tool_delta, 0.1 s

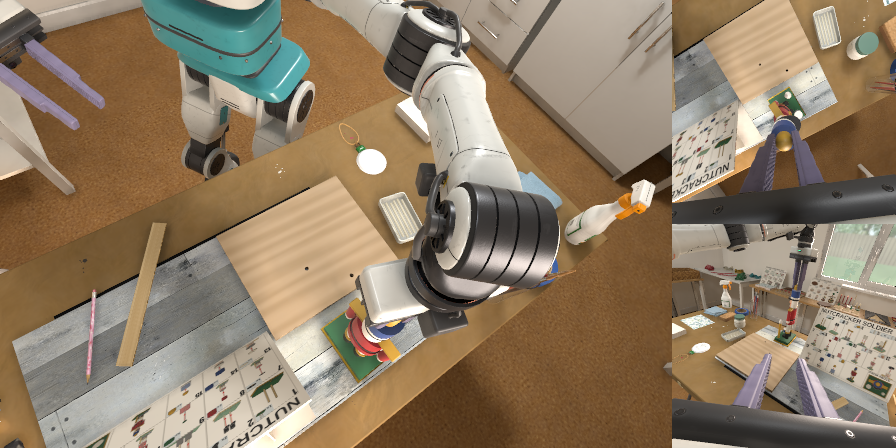R -338 464 393, 80 40 -45, -49 -1 -87, 40. L 125 461 92, 0 100 0, 97 0 23, 25. Base. Camera 801, 10 90 43, 99 -11 0

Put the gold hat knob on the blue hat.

R500500501 L499501502500500500515 B500500500
